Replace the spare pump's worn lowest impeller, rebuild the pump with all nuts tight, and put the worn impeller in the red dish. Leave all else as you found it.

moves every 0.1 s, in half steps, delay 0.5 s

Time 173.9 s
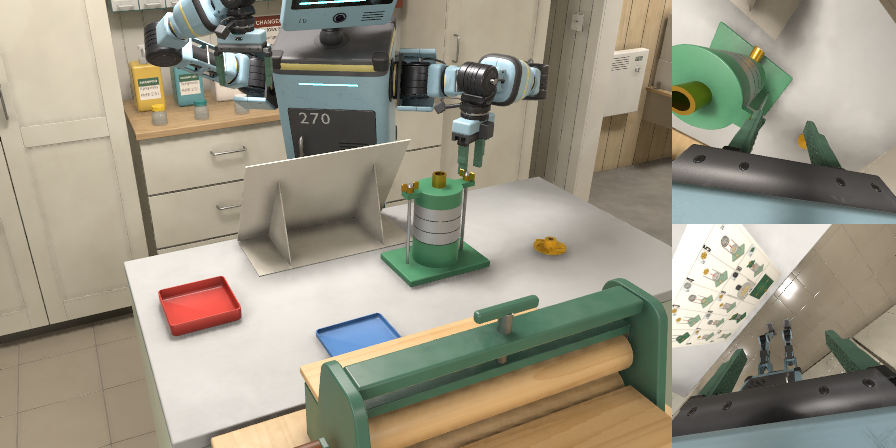C527 R443599645499600500402499518110e386580681 L579643606501600500567500574057e626605666

L544500493
L539500516
L527500536
L510500543
L491500541
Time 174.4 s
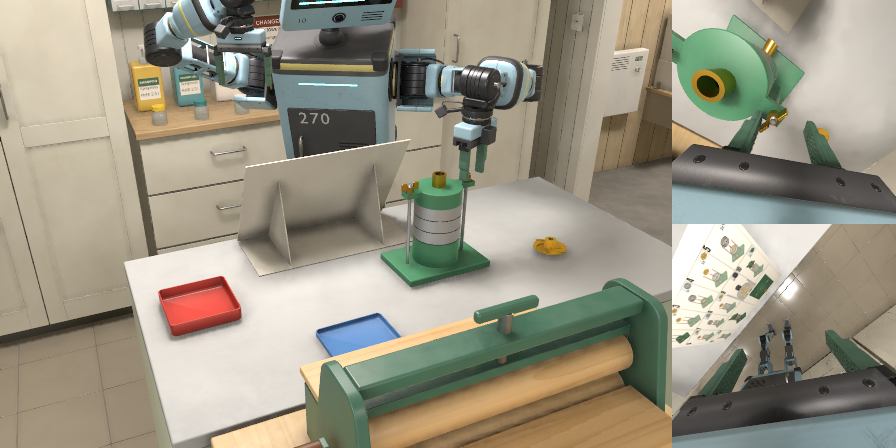C527 R442599645500600500402500518110e386580681 L581642597500600500567500574058e621604660

L475498534
L462498522
L453498509e488490486
L455500488e480486477
L467500471
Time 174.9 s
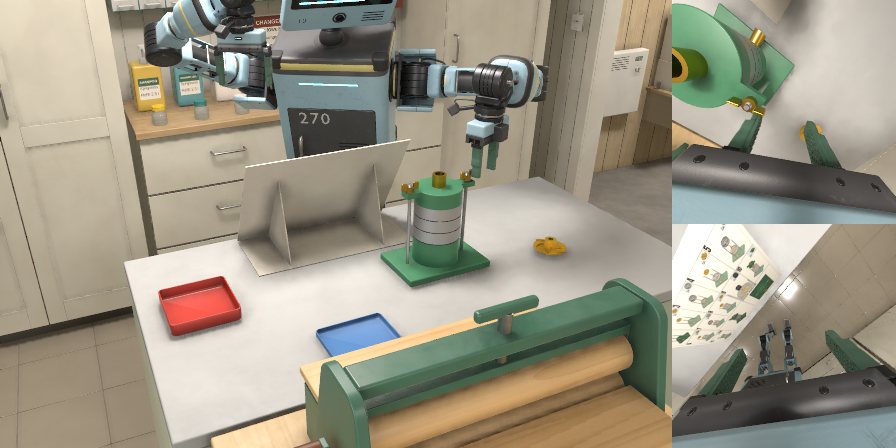C527 R443599645500600500402500518110e386580681 L587642603500600500567500574058e626606666

L481500475
hold
L499500497
hold
hold
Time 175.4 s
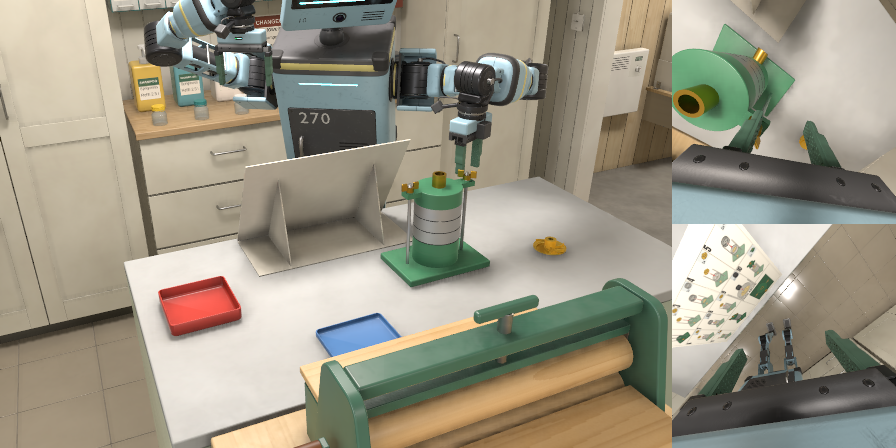C527 R443599645499600500402499518110e386580681 L578642605501600500567500574057e625604664

hold
L502500501
L504500501
hold
hold
hold
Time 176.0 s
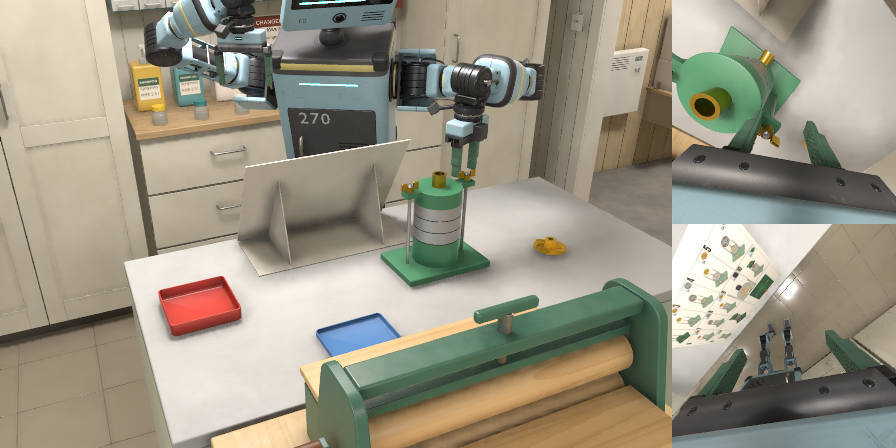C527 R443599645500600500402499518110e386580681 L576642602500600500567500574058e623604661

L512500483
L523500467
L532500464
L538500472
L540500492
L540500514
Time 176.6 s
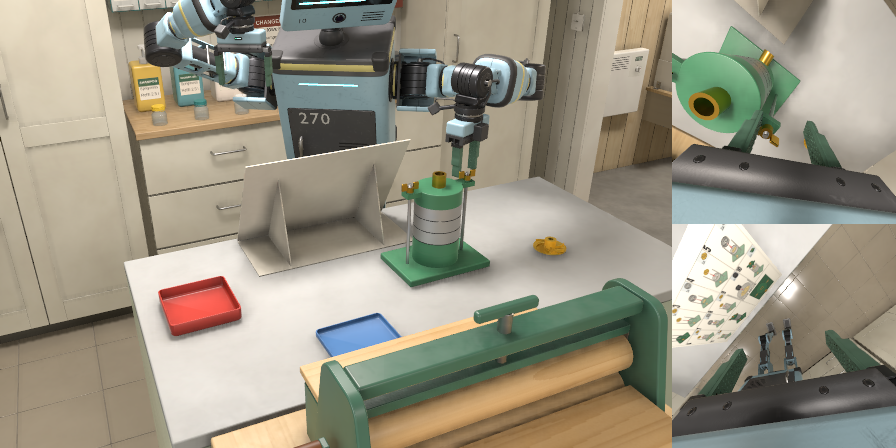C527 R443599645500600500402500518110e386580681 L576642602500600500567500574058e623604662

L529500534
L514500542
L492500539
L473500533
L461500524
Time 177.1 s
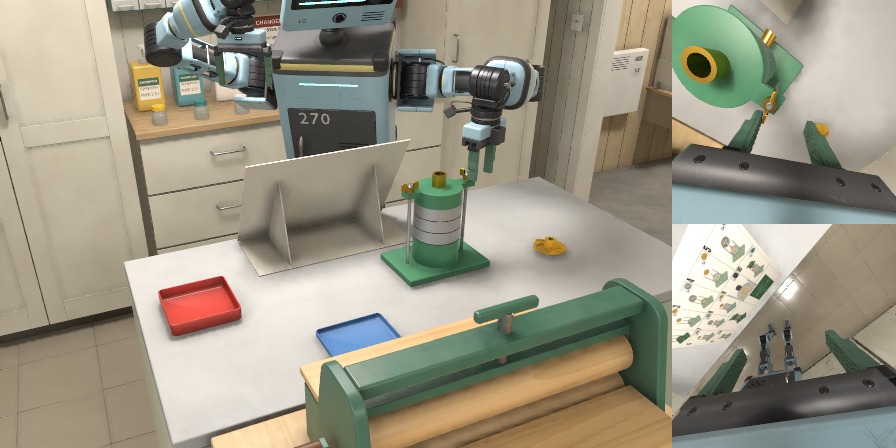C527 R443599645500600500402500518110e386580681 L585642596500600500567500574058e622604661

L455500511
L457498491e479490474
L467500471e472486468
L488500458
L509500457
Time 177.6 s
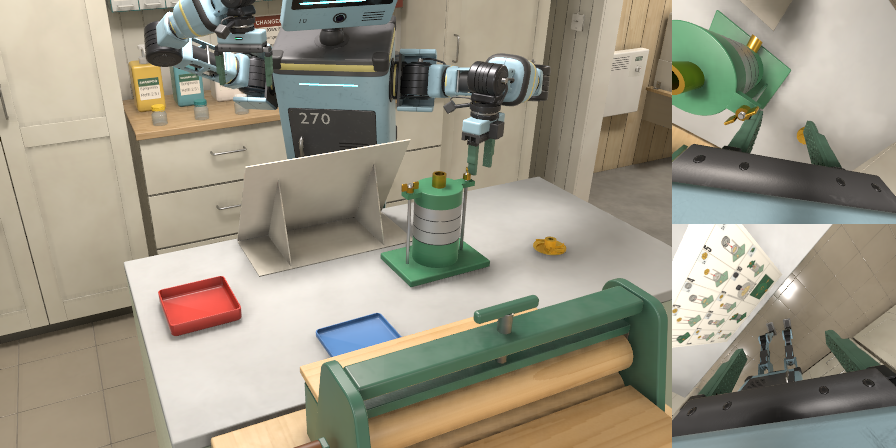C527 R443599645499600500402499518110e386580681 L585642606501600500567500575058e628606667

L527498460
L537500470
L540500492
L540500512
L532500531
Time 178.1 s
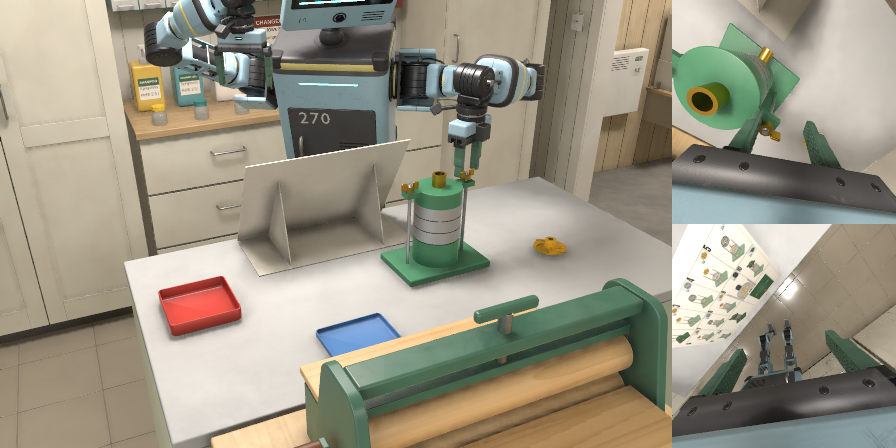C527 R443599645499600500402499518110e386580681 L578642601501600501567499574057e623604661

L516500543
L496500541
L477500535
L461498524
L453498515
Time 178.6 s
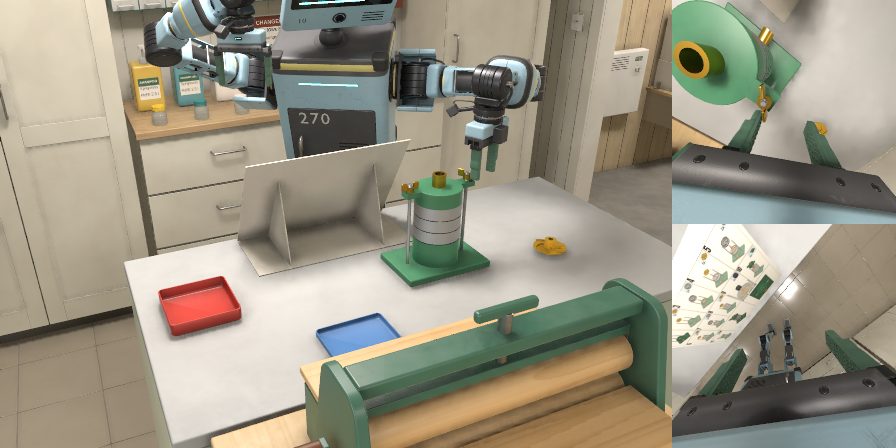C527 R443599645500600500402500518110e386580681 L587642598500600500567500574058e623605662

L456500493e480486477
L465500472
L482500465
L495500469
L496500474
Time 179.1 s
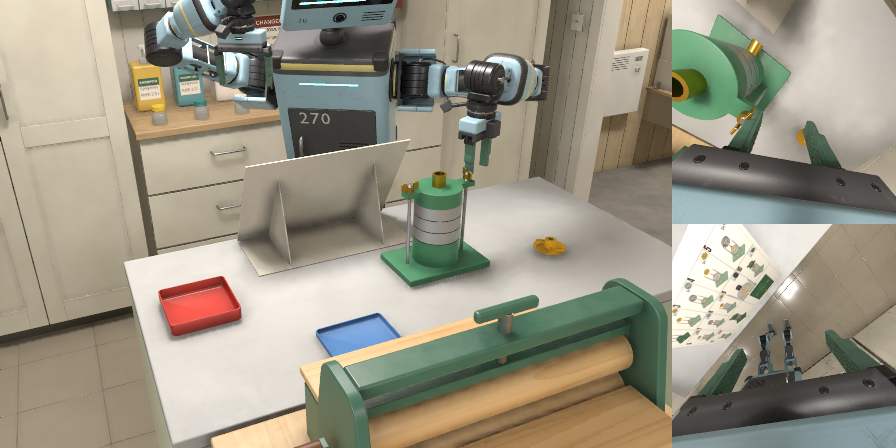C527 R443599645499600500402499518110e386580681 L583642606501600500567500575058e627606667

L490500478
L496500478
L507500477
L509500484
hold
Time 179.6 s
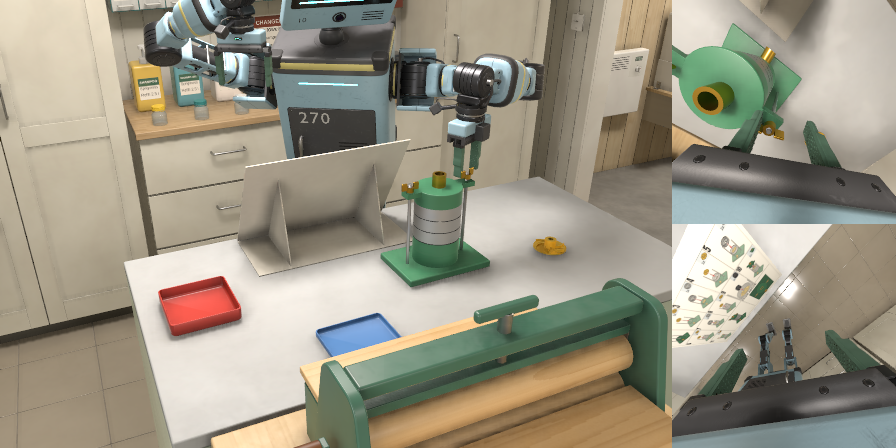C527 R443599645499600500402499518110e386580681 L577642600500600500567500574058e622604661

hold
L500500500500500500460
L500500500500500500460
L500500500500500500460
L500500500500500500490
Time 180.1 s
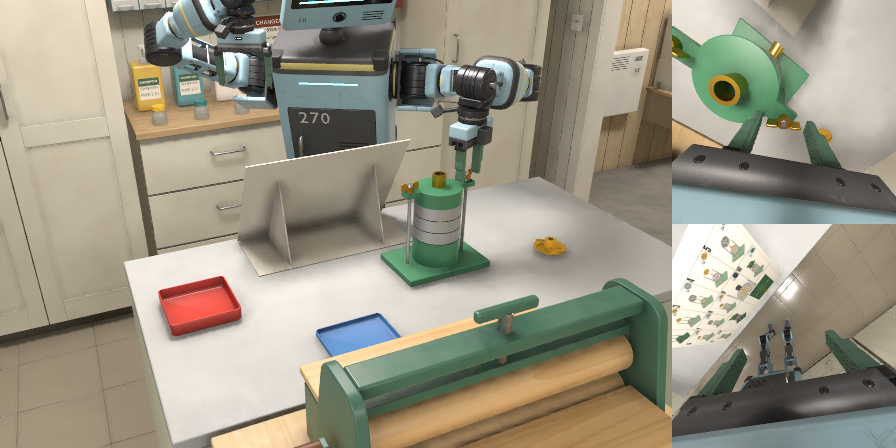C527 R443599645499600500402499518110e386580681 L577642595500600500567500574058e619603658

L500500500500500500490
L500496500500500500490
L500494500
L500494500
hold
hold
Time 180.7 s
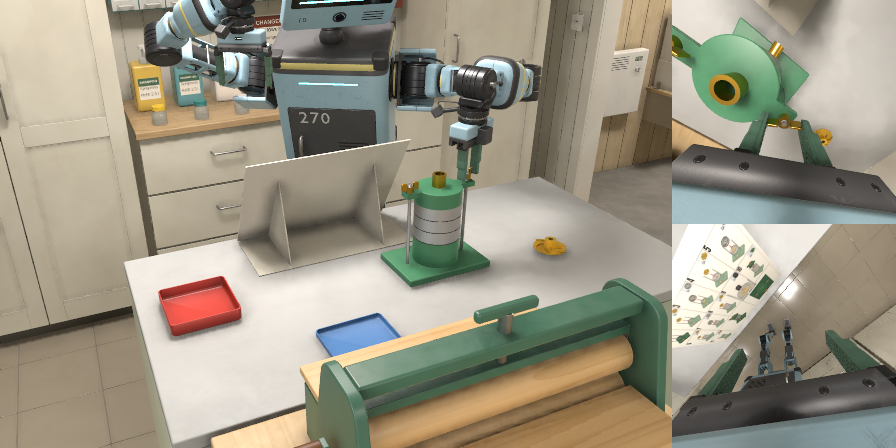C527 R443599645500600500402499518110e386580681 L577642595500600500567500574043e619603658

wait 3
L500480500
L499458502
L497446510500504500500
L496450520500508500500
L494482538500510500500
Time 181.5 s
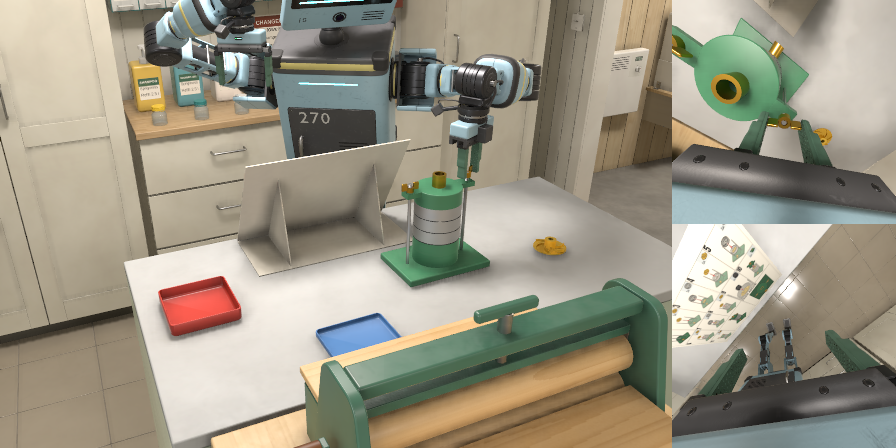C527 R443599645500600500402499518110e386580681 L577641595500600500567500574043e619603658

L492520554500512500500
L491552564500512500500e539520537
L490570566502514501500e538524539
L489582562502516501500
L490584553500514500500
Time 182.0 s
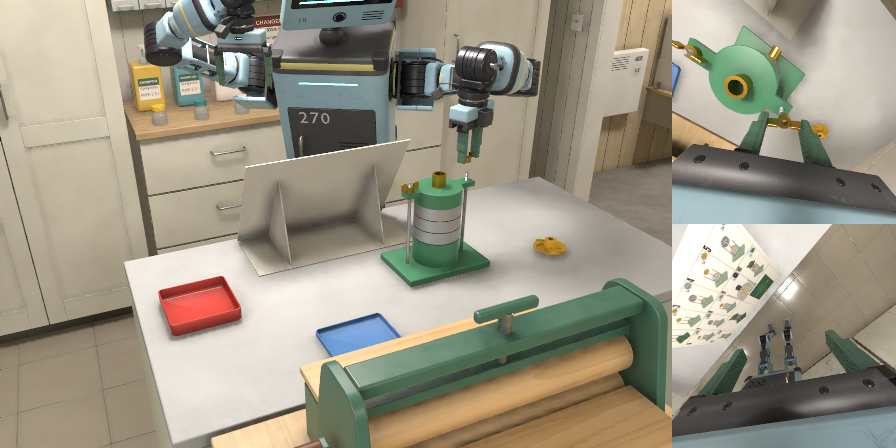C527 R443599645500600500402500518110e386580681 L576631597500600500569500572043e618600658

L491592548500514500500
L493594542502516501500
L494596534502516501500
L496600526500514500500
L497600518500514500500e506520508
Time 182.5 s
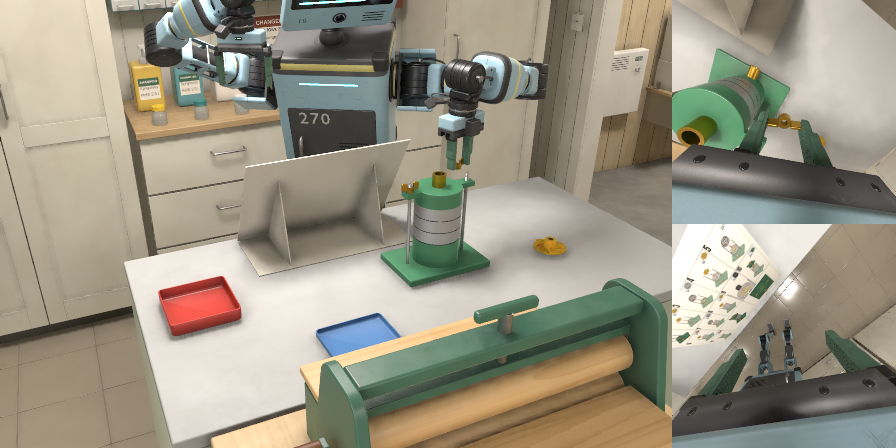C527 R443599645500600500402500518110e386580681 L574644613501600500578500563043e627606667

L498598514500516500500
L500586508497514501500
L501574504499510502500
L500540500500506500500
L500512500
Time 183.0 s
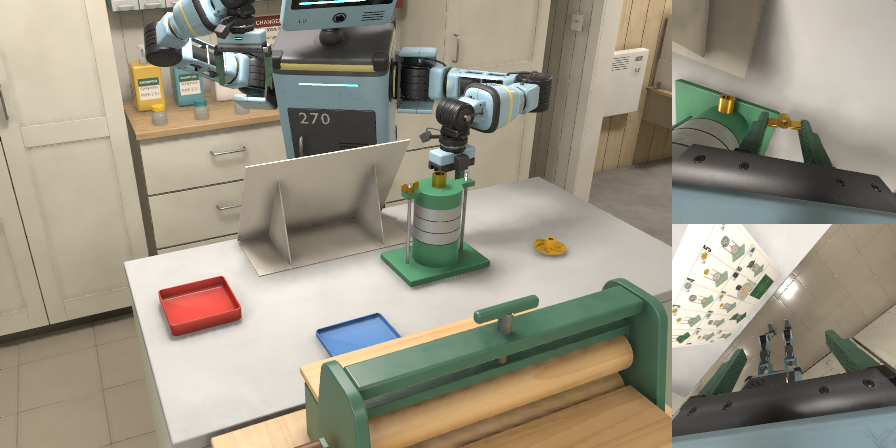C527 R443599645500600500402500518110e386580681 L572671624501600500586499551043e631614672

hold
hold
L500506500
L500512500
L500516500
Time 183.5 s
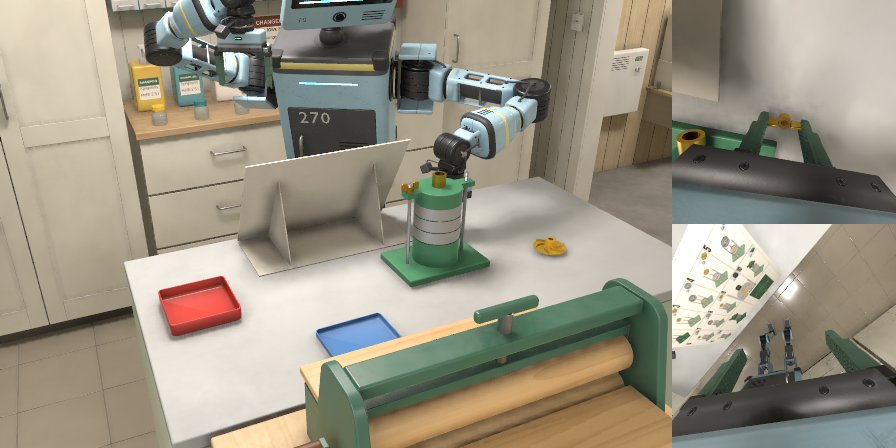C527 R443599645499600500402499518110e386580681 L572691626500600500591500542043e631619672

L500514500
L500508500
hold
hold
L500500500
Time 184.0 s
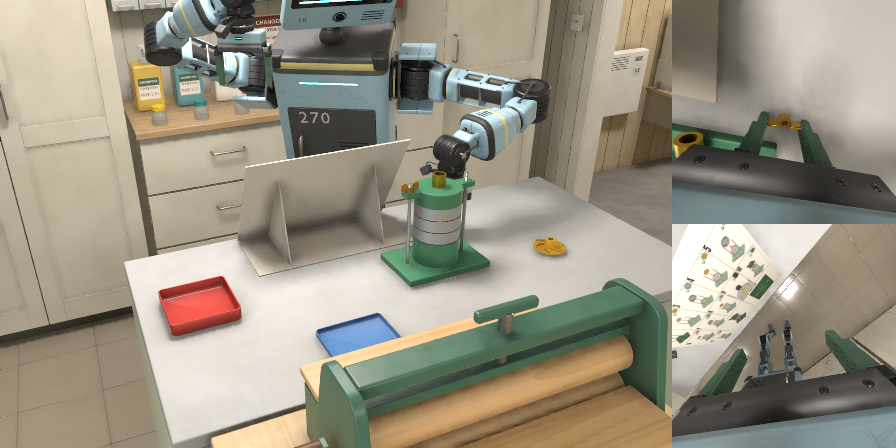C527 R443599645500600500402499518110e386580681 L572693626500600500591499542043e631620672

hold
hold
hold
L500500500500500500515
hold
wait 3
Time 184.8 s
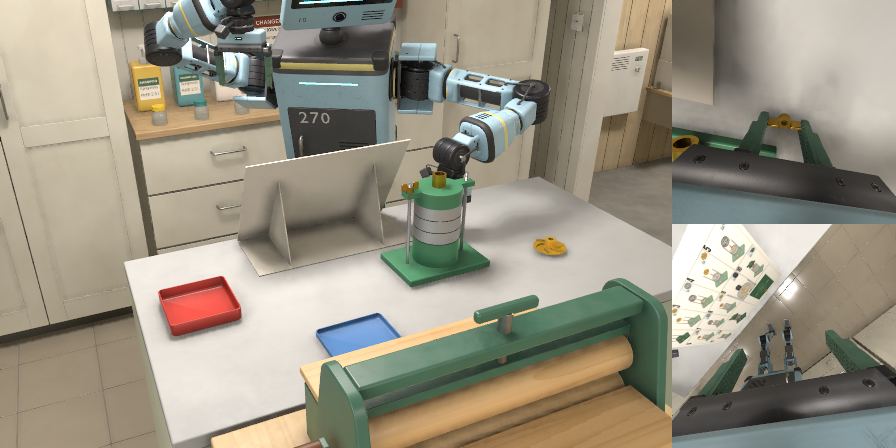C527 R443599645500600500402499518110e386580681 L572694626500600500591500542043e631620671

L500480500
L500456500
L499428497
L497410497
L495400494
L494400492
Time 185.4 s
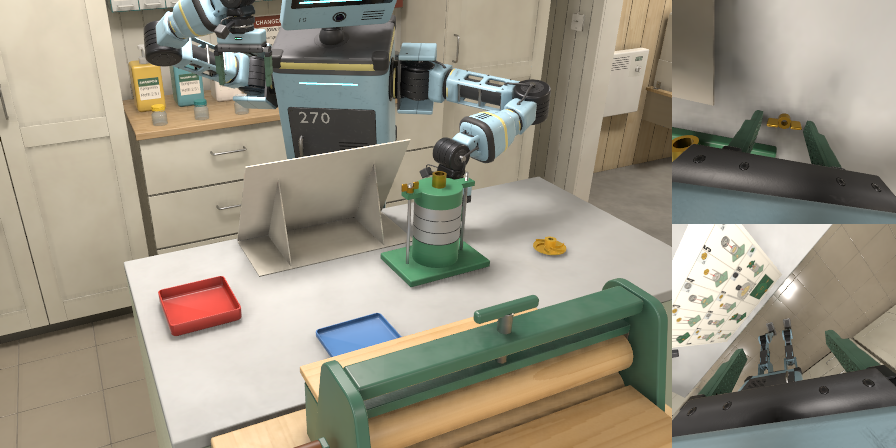C527 R443599645500600500402499518110e386580681 L572694626500600500591499542058e631620671

L490402484e490470484
L488402479e486466479
L481404473e478466470
L477406466e471466464
L470418455
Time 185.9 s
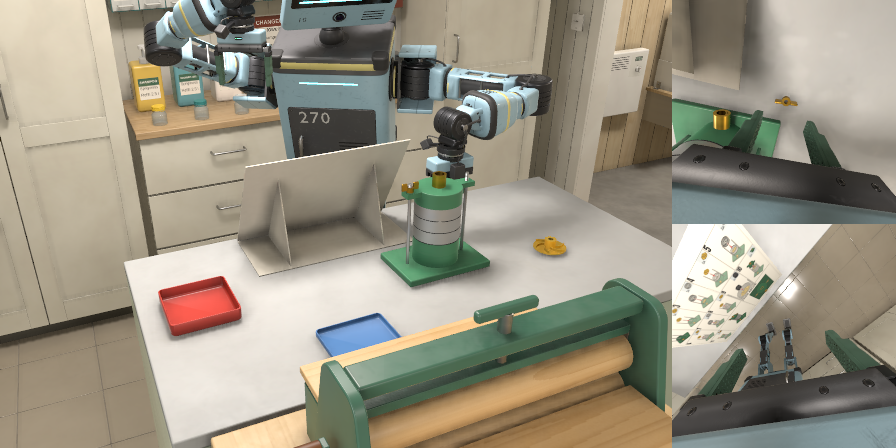C527 R443599645500600500402499518110e386580681 L571671625500600500591500542058e632615673

L463426443
L456444432500500500500
L452460424
L448474419
L445484414e420478448
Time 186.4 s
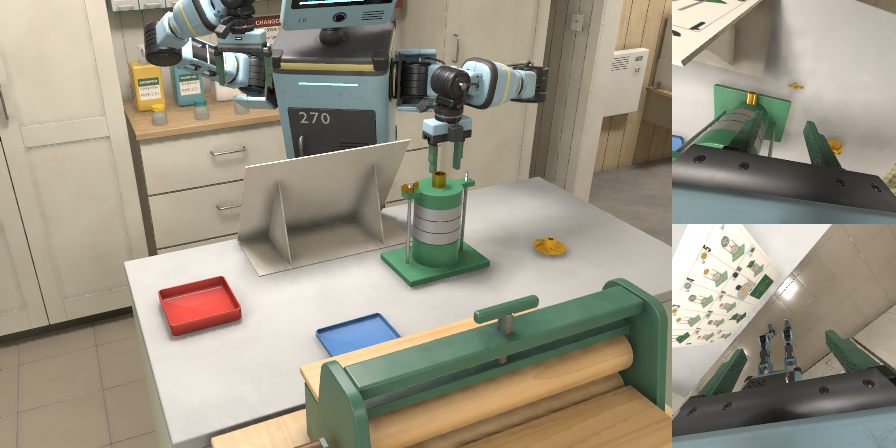C527 R443599645499600500402499518110e386580681 L566645618500600500591500542058e627607666

L445494414e415482450
L447502414e413488456
L457516430
L470524449
L486522472
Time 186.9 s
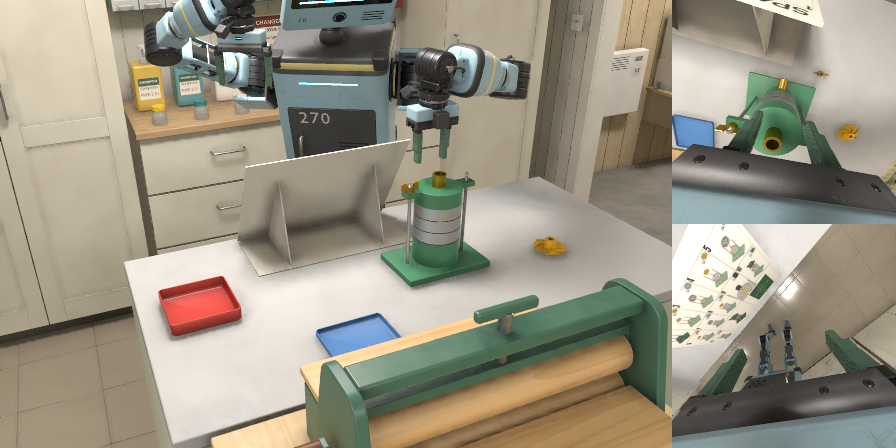C527 R443599645499600500402499518110e386580681 L554633598500600501591499542058e609600650

hold
hold
L500502500
L500502500
hold
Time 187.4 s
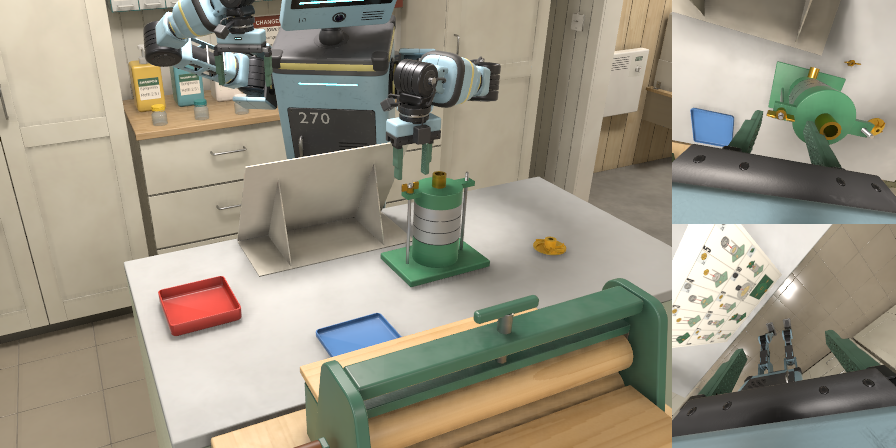C527 R443599645499600500402499518110e386580681 L542636580501600501591499542058e589597639

L500506500
L501518498500502500500
L503530499500504500500
L502530501
L500522500
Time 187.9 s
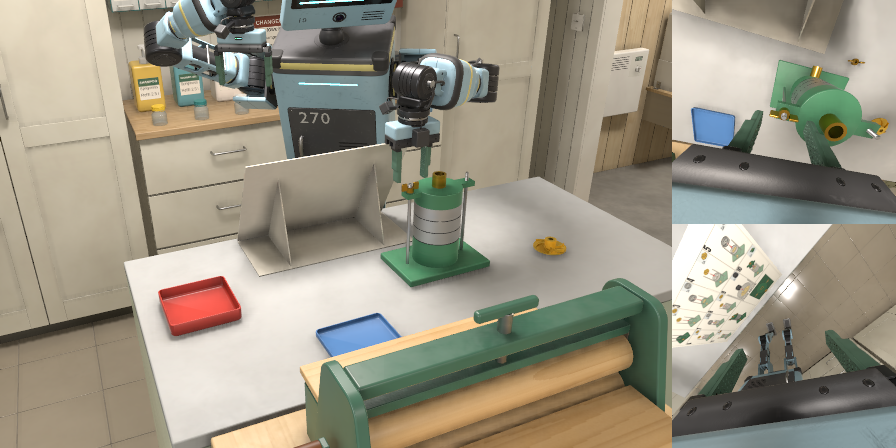C527 R443599645500600500402499518110e386580681 L542636579501600500591499542058e588598639

L498512499
hold
hold
L500500500500500500460
L500500500500500500460
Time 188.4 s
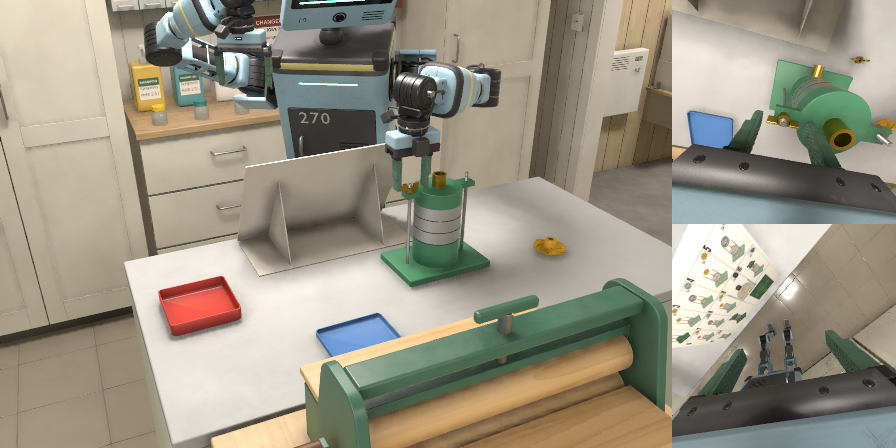C527 R443599645500600500402499518110e386580681 L542642579500600500592500540058e589601639

L500500500500500500460
L500500500500500500490
L500500500500500500490
L500500500500500500490
hold
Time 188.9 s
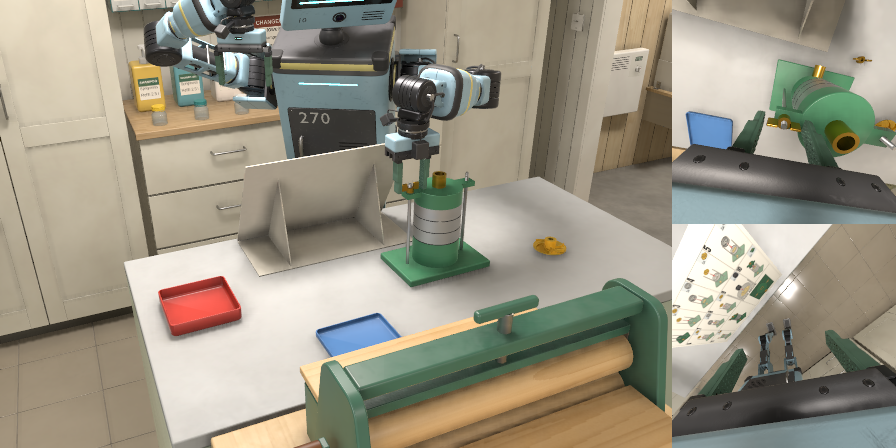C527 R443599645500600500402500518110e386580681 L542643579501600500592500540045e589602639

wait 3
L500500500500484500500
L500500500500468500500
L500500500500462500500
L500500500500464500500
L500500500500464500500e501494503
L500500500502466501515
L500500500502478501500
L500500500500492500500
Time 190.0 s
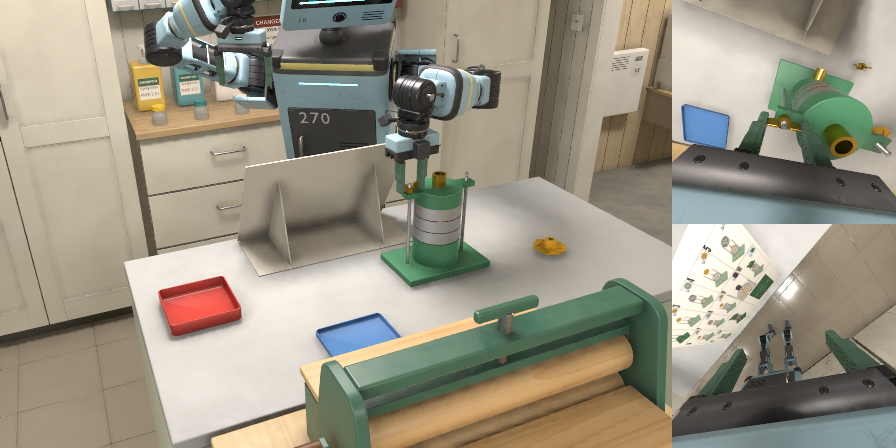C527 R443599645500600500402499518110e386580681 L542643579501600500586500550043e589602639

hold
L501500496
L510500480
L517500465
L506500468
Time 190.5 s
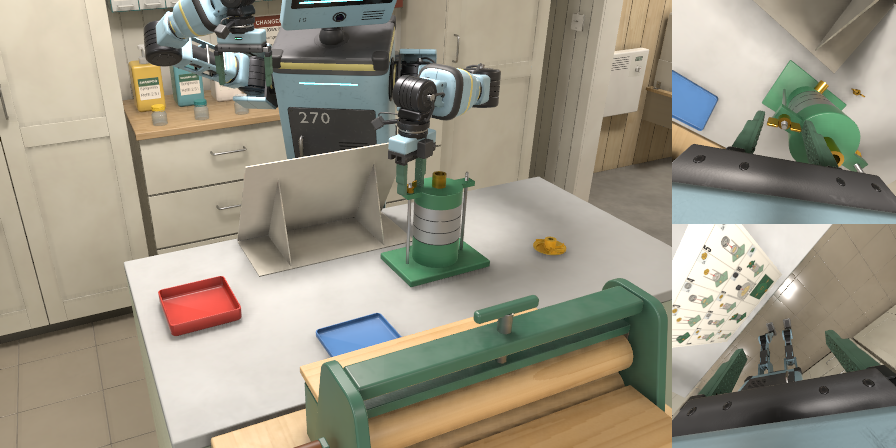C527 R443599645499600500402499518110e386580681 L542643579500600501568499574058e589601639

L489500482
L477500506
L473500527
L469500532
L463498526
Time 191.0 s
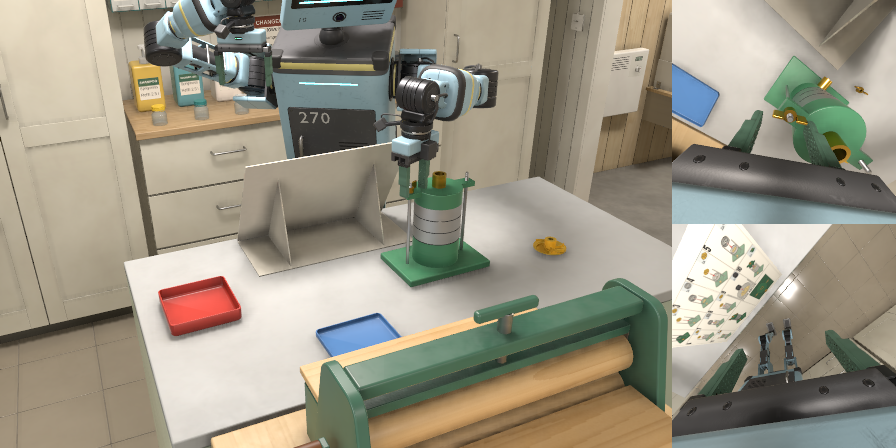C527 R443599645499600500402499518110e386580681 L544643575500600500567499574058e586601638

L456498505
L460500481
L475500465
L493500456
L513500458
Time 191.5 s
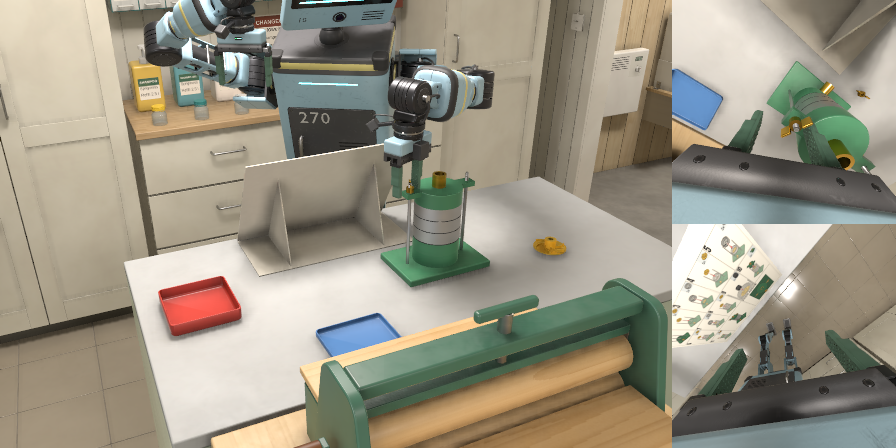C527 R443599645499600500402499518110e386580681 L539643577501600500567500574058e585601637

L529500467
L542500480e508494502
L546500493e529494507
L542500513e551498510
L530500532
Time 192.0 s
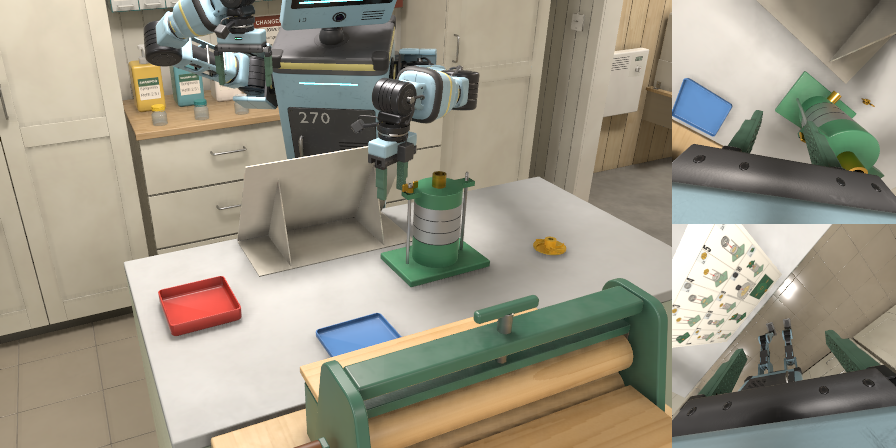C527 R443599645499600500402499518110e386580681 L531643572500600501567499574058e574601635

L510500543
L487498542
L470498537
L460500527
L456500507
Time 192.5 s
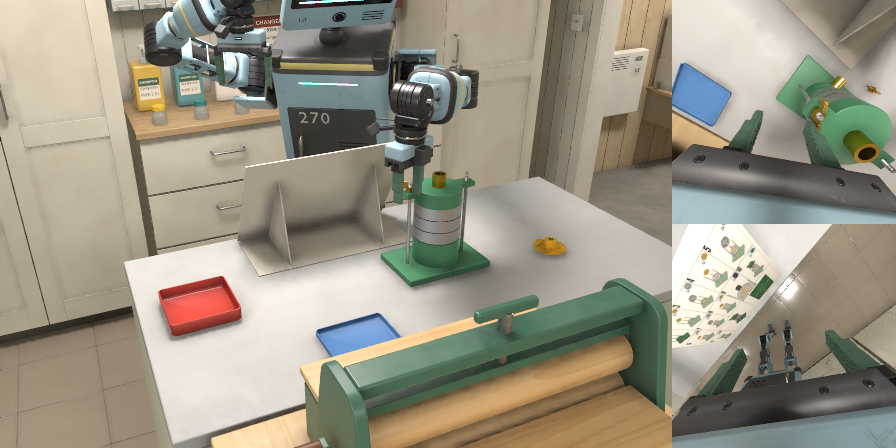C527 R443599645500600500402500518110e386580681 L540643569500600500567500574057e577600635

L459500483
L473500466
L488500457
L511500459
L527500467
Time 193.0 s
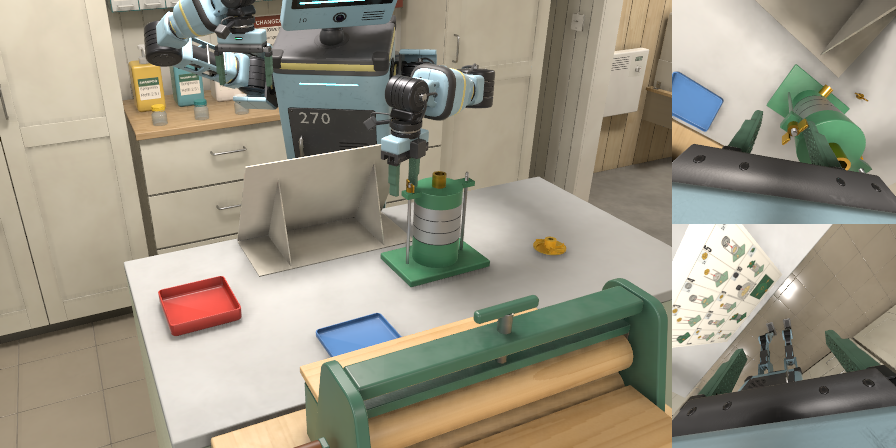C527 R443599645499600500402499518110e386580681 L537642578501600500567500574058e585601637

L541500477
L545500489
L543500511e549494511
L533498529
L521498526
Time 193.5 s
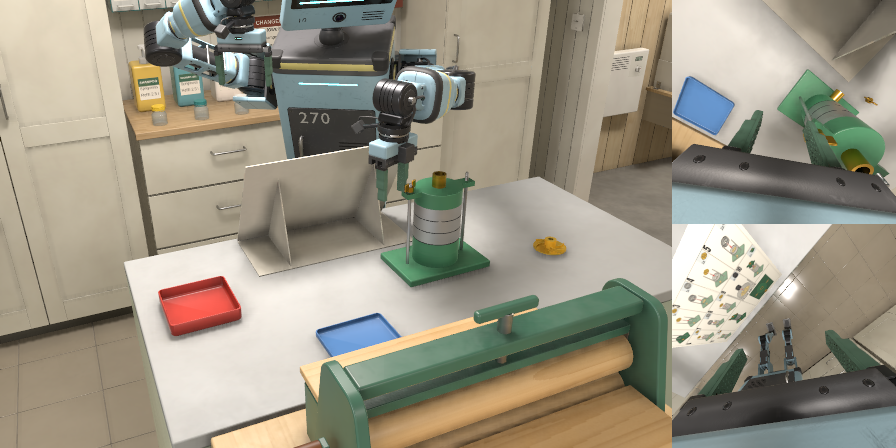C527 R443599645499600500402499518110e386580681 L532642571500600501567499574058e572601635

hold
hold
hold
hold
hold
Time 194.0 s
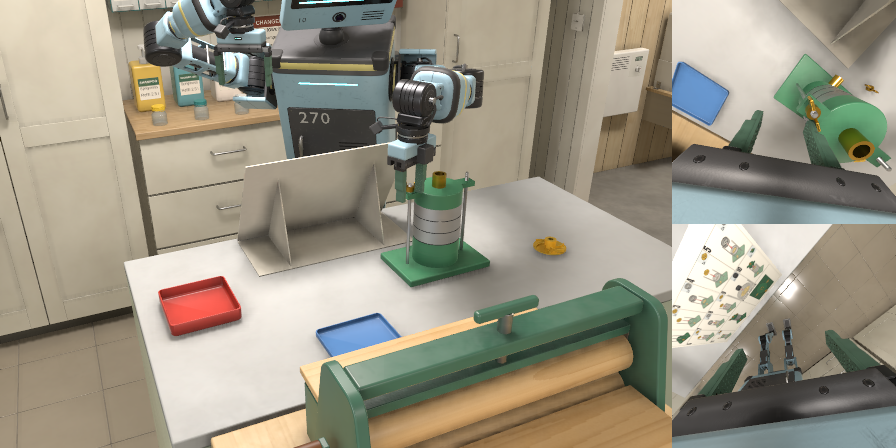C527 R443599645500600500402500518110e386579681 L542642570500600500567500574057e580600636

L497500501
hold
L497500501
hold
L497500501
hold
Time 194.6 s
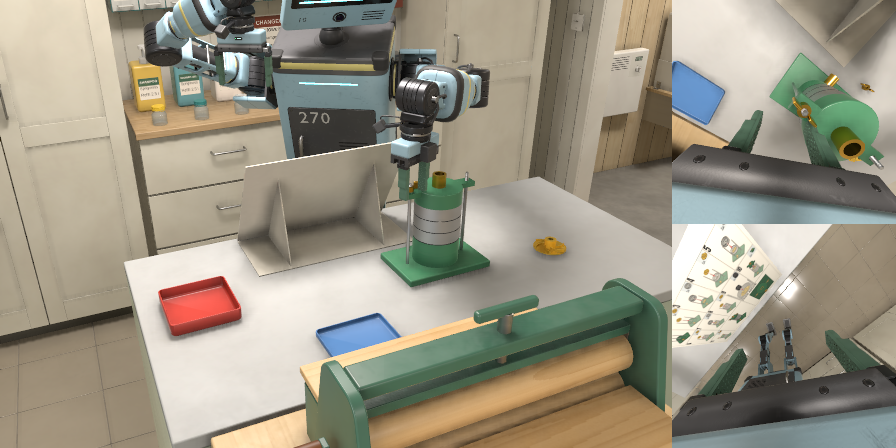C527 R443599645499600500402499518110e386580681 L543642572501600500567500574058e582600637

L493500510
L482500526
L470500535
L463500532
L461500519
L459498498
L465500477
L479500460
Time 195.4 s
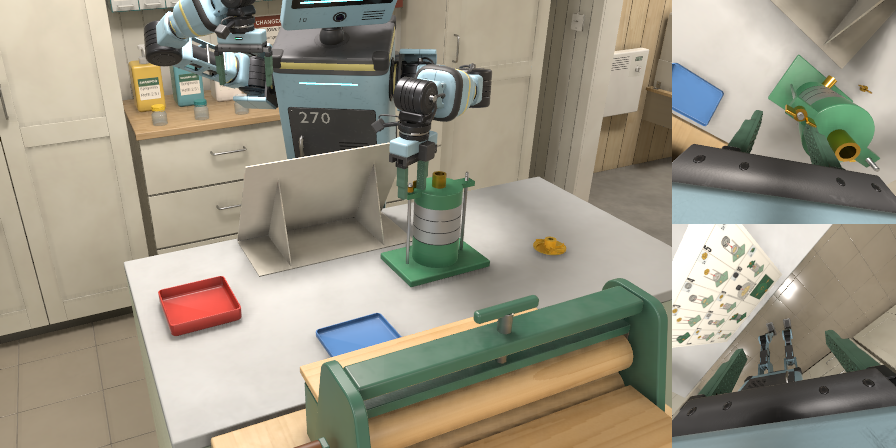C527 R443599645499600500402499518110e386580681 L542642574501600500567499574058e584600637

L497500457
L516500461
L534500471
L546500481
L545500497
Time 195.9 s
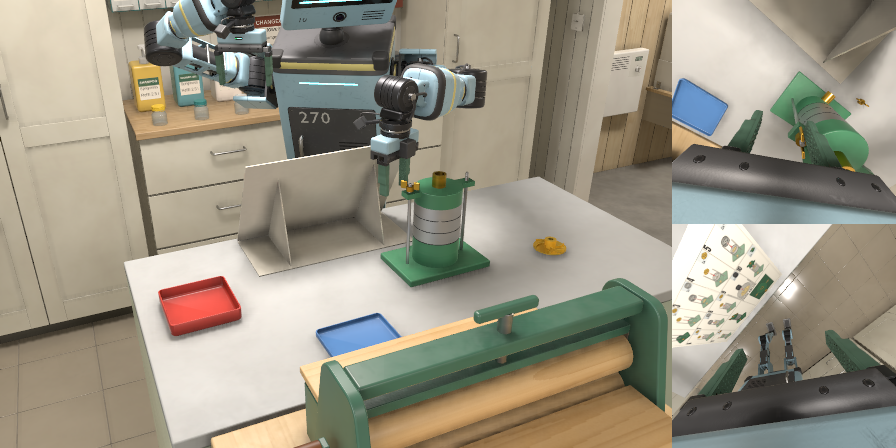C527 R443599645499600500402499518110e386580681 L532642576501600500567499574058e578601636

L540500521e557494511
L522498536
L503498543
L481500542
L468500536
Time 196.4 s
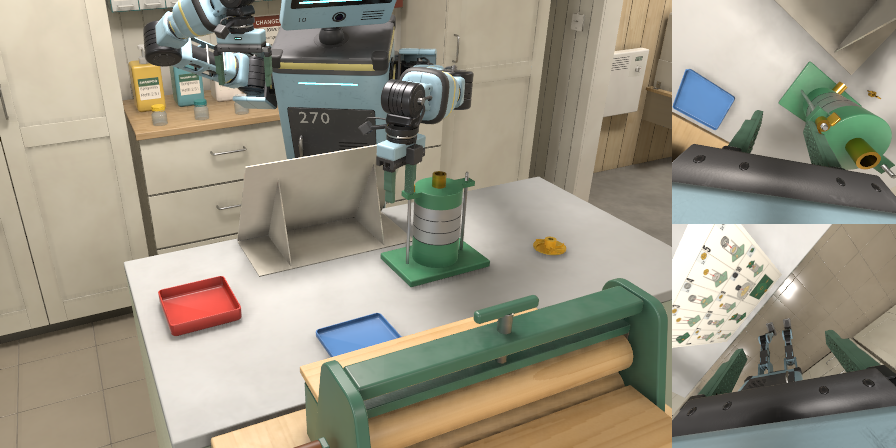C527 R443599645500600500402500518110e386580681 L537642568500600500567499574057e572601635

L460500521
L456498499
L460500479
L476500463
L494500458
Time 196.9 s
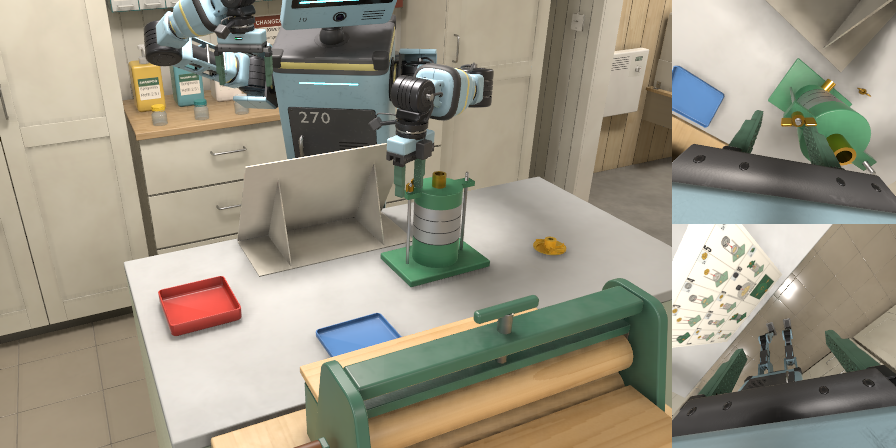C527 R443599645499600500402499518110e386580681 L540642576501600500567500574057e584600638

L514500460
L532500470
L544500478
L545500495
L540500519
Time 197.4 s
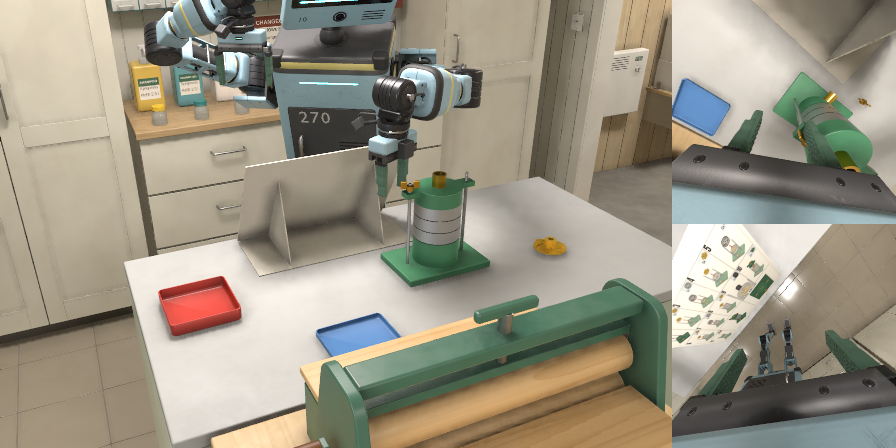C527 R443599645499600500402499518110e386579681 L531642574501600501567499574058e575600635

L528498532e560494515
L511500533
L503500530
L509500526
L508500521
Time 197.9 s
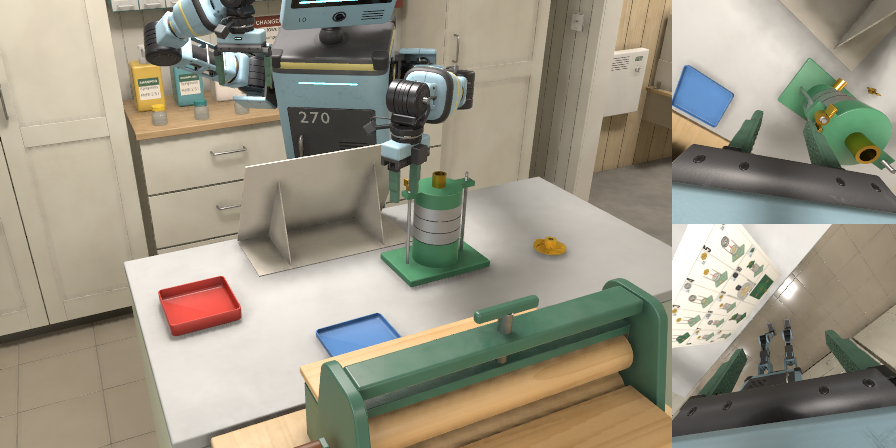C527 R443599645500600500402500518110e386579681 L539642568500600500567500574057e574601635

L497500524
L490500520
hold
hold
L500500500500500500460
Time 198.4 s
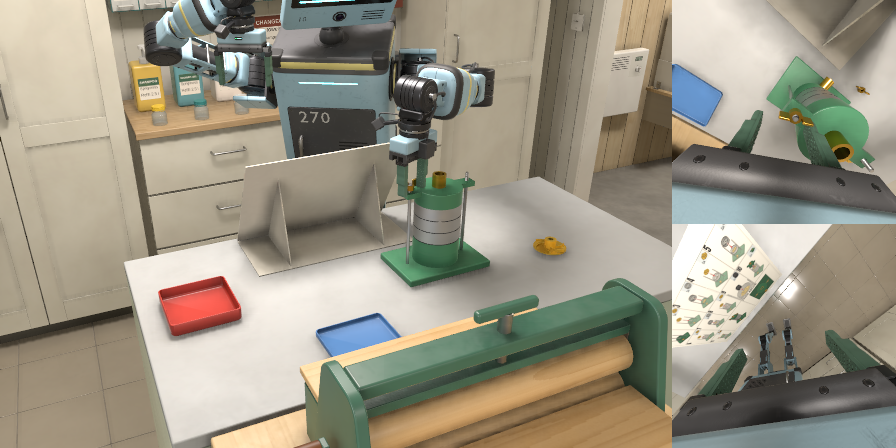C527 R443599645500600500402500518110e386579681 L543642576501600500567500574058e586600638

L499500502500500500460
L500500500500500500460
L500500500500500500460
L500500500500500500490
L500496500500500500490
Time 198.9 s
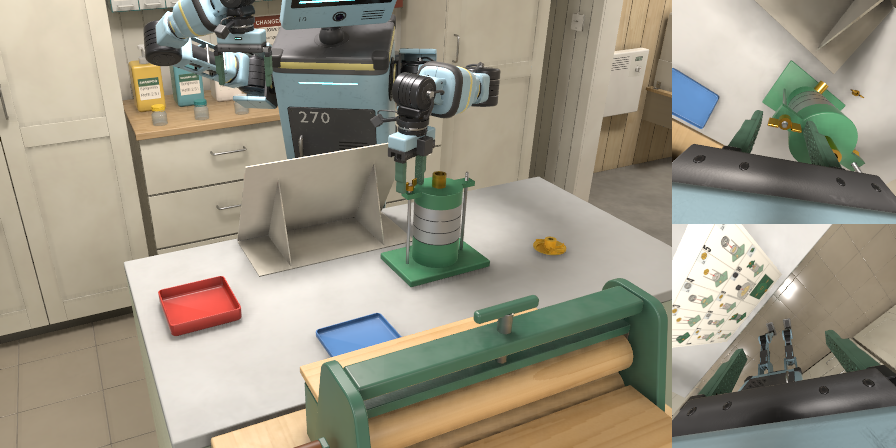C527 R443599645500600500402500518110e386579681 L542642579500600500567500574058e588600639

L500494500500500500490
L500494500
hold
hold
hold
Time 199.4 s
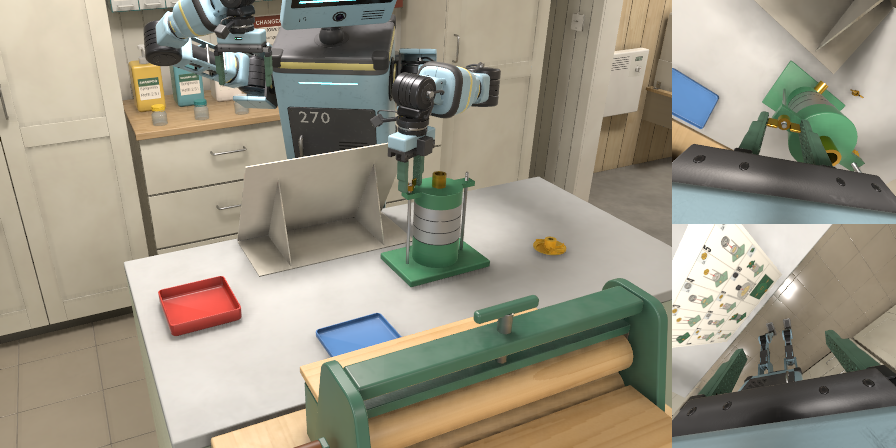C527 R443599645500600500402499518110e386579681 L542642579501600500567500574043e589600639

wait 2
L500480500
L501460504
L509452524500504500500
L521460548500508500500
L532474573500510500500e571492535
L539486592502510501500e584496545
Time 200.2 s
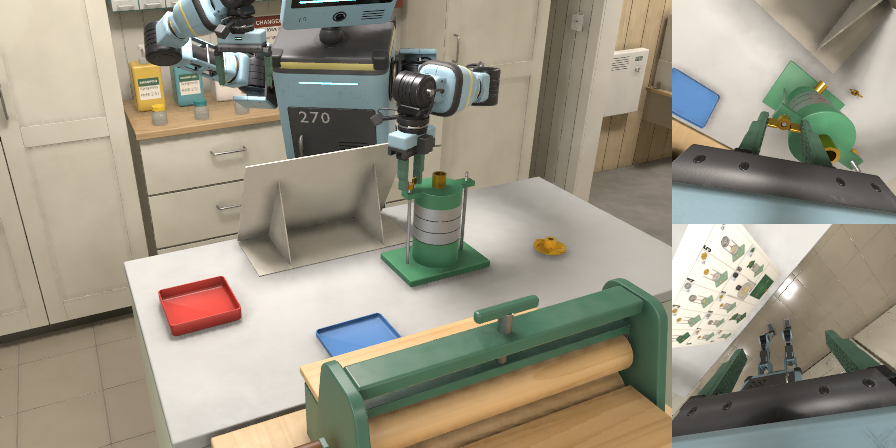C527 R443599645500600500402499518110e386579681 L542641579501600500567500574043e588600639

L541494598502510501500e585506550
L541498598502510501500e580510552
L539508598502512501500e573510554
L539522598503512499500
L537538589502512501500
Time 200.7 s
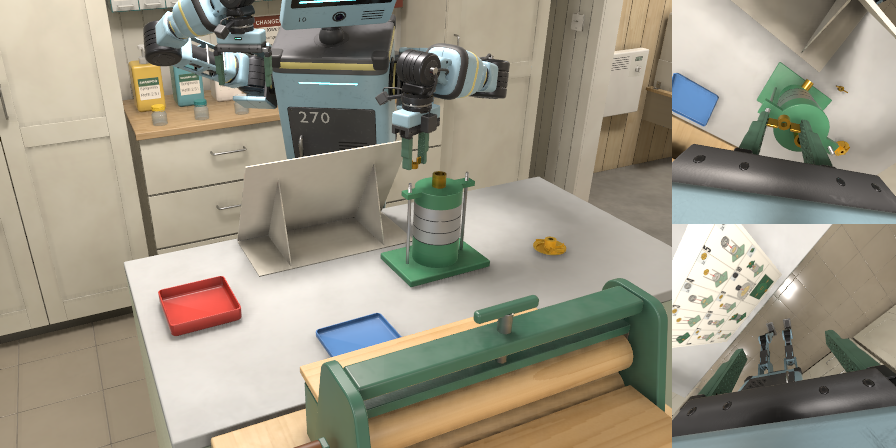C527 R443599645500600500402500518110e386580681 L546631589501600499571500571043e597596643

L534560580502510501500
L529576568502510501500
L523586555502512501500
L518596543503512499500
L513600531501512498500
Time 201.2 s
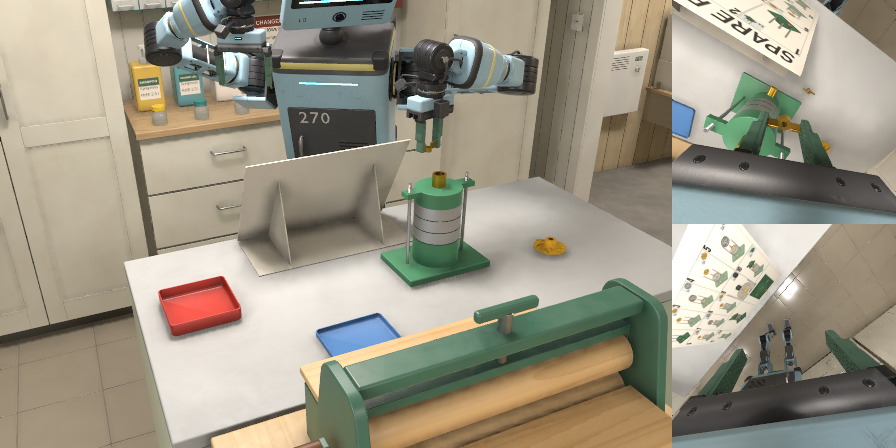C527 R443599645500600500402500518110e386579681 L557632615501600499578500563043e618599658

L510602522500512500500
L507604517499510502500e514524521
L505604512500510500500
L503602509500512500500
L503592505500510500500
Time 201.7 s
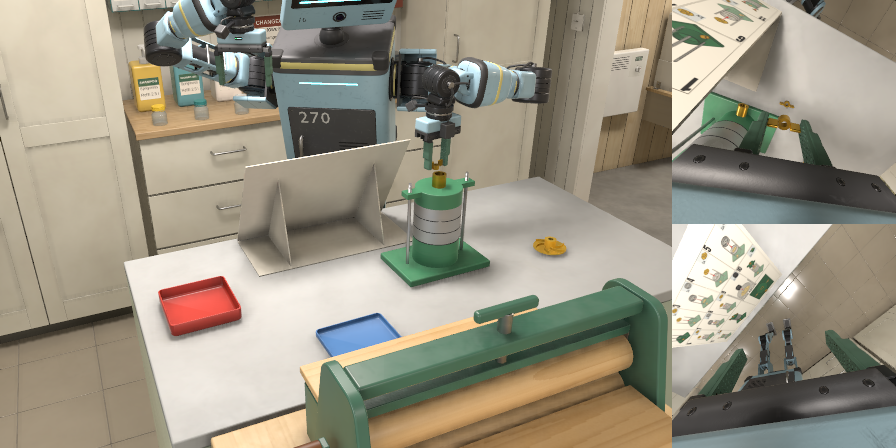C527 R443599645500600500402500518110e386580681 L564653632500600500584500554043e630609670

L501572503498506499500
L500540500498504499500
L500512500
L500500500
hold
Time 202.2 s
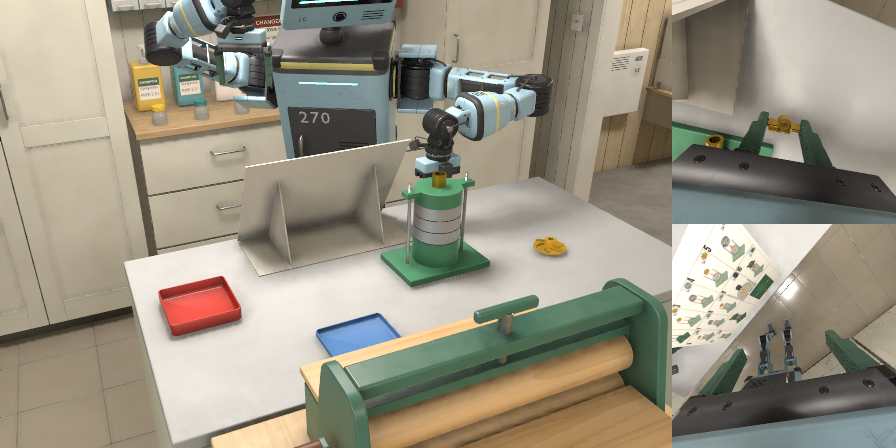C527 R443599645500600500402500518110e386579681 L566681637501600501589499545043e632617674

L500502500
L500506500
L500512500
L500514500
L500514500
hold
